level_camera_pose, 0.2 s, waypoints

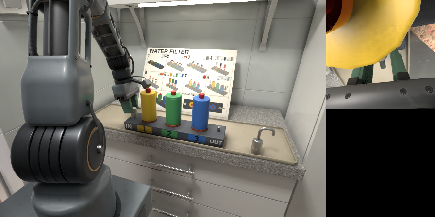R -128 288 661, 16 99 -5, -35 1 -94, 31. Camera 364, -1 40 91, 100 2 0
R468572415516599495465501406031

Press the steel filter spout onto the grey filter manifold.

R468572415516599494465500406031
